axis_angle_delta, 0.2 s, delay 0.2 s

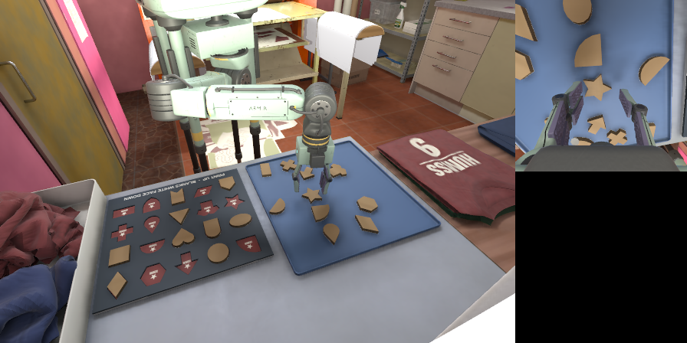R 695 1 52, 0 0 -100, -47 -88 0, 61. Base. Camera 1099 -360 558, -68 34 -65, 49 87 -5

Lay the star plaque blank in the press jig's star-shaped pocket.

position: 0.2 0.5 -0.7; rotation: 0.56 -0.78 0.29 0.6
base: 0.0 0.0 0.0
